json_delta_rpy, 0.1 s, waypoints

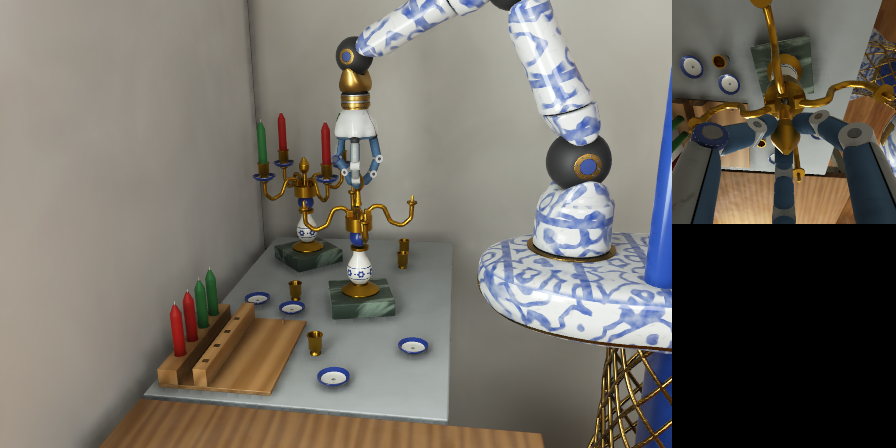R 484 -67 1086, 0 1 -100, -91 41 1, 20, tips 0 -15 145, 15 8 146, -18 10 146. Base. Camera 258 1178 1395, 21 -93 -30, -98 -21 -3

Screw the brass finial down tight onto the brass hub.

{"arm": {"position": {"x": -0.1, "y": 0.2, "z": -21.6}, "rotation": {"roll": -0.1, "pitch": -0.4, "yaw": -0.9}, "grip": 0.03, "thumb": {"thumb_x": 0.0, "thumb_y": 17.5, "thumb_z": -9.7}, "index": {"index_x": -24.0, "index_y": -10.0, "index_z": -15.0}, "middle": {"middle_x": 27.0, "middle_y": -14.0, "middle_z": -17.0}}, "base": {"forward": 0.5, "left": -0.5, "turn_left": 0.0}}
